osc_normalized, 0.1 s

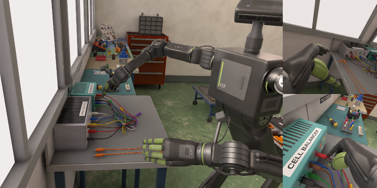R 499 -577 79, 43 -15 -89, -32 -95 0, 0, tips 15 38 124, 17 53 125, 7 44 72, -10 40 64, -21 39 58. L 526 161 191, -2 -85 -53, -96 17 -23, 96, tips 15 12 123, 21 -106 124, 4 -106 125, -13 -107 122, -28 -104 102. Base. Camera 872 685 602, -42 -83 -36, -90 42 6

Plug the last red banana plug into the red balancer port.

[0.009, 0.000, 0.007, 0.000, 0.000, 0.000, 1.00, 0.000, 0.000, 0.000, 0.000, 0.000, 0.000, 0.000, 0.000, -0.007, 0.000, 0.000, -0.008, 0.000, 0.000, 0.000, 0.000, 0.000, 0.000, 0.000, 0.000, 0.000, -1.00, 0.000, 0.000, 0.000, 0.000, 0.000, 0.000, 0.000, 0.000, 0.000, 0.000, 0.000, 0.000, 0.000, 0.000, 0.000, 0.000, 0.000, 0.000]
